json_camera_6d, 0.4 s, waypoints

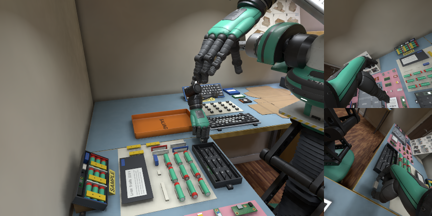R 182 138 933, 2 90 44, 21 43 -88, 20, tips 14 22 124, 16 72 125, 6 43 74, -10 40 66, -21 39 59. L 130 -81 467, 3 91 41, 90 -20 39, 96, tips 15 12 123, 21 -106 124, 4 -106 125, -13 -107 122, -28 -104 102. Base. Camera 531, -3 -91 -41
{"right": {"position": [0.182, 0.138, 0.933], "rotation": [0.977, -0.110, 0.183, 0.213, 0.428, -0.878], "gripper": 0.020, "thumb": [0.014, 0.022, 0.124], "index": [0.016, 0.072, 0.125], "middle": [0.006, 0.043, 0.074], "ring": [-0.010, 0.040, 0.066], "little": [-0.021, 0.039, 0.059]}, "left": {"position": [0.130, -0.081, 0.467], "rotation": [-0.437, -0.360, 0.824, 0.899, -0.201, 0.389], "gripper": 0.096, "thumb": [0.015, 0.012, 0.123], "index": [0.021, -0.106, 0.124], "middle": [0.004, -0.106, 0.125], "ring": [-0.013, -0.107, 0.122], "little": [-0.028, -0.104, 0.102]}, "base": [0.000, 0.000, 0.000]}

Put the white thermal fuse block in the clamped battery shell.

{"right": {"position": [0.182, 0.138, 0.933], "rotation": [0.975, -0.115, 0.190, 0.221, 0.418, -0.881], "gripper": 0.000, "thumb": [0.015, 0.028, 0.123], "index": [0.015, 0.065, 0.125], "middle": [0.007, 0.043, 0.074], "ring": [-0.010, 0.040, 0.065], "little": [-0.022, 0.039, 0.059]}, "left": {"position": [0.130, -0.080, 0.467], "rotation": [-0.438, -0.360, 0.824, 0.898, -0.202, 0.390], "gripper": 0.096, "thumb": [0.015, 0.012, 0.123], "index": [0.021, -0.106, 0.124], "middle": [0.004, -0.106, 0.125], "ring": [-0.013, -0.107, 0.122], "little": [-0.028, -0.104, 0.102]}, "base": [0.000, 0.000, 0.000]}
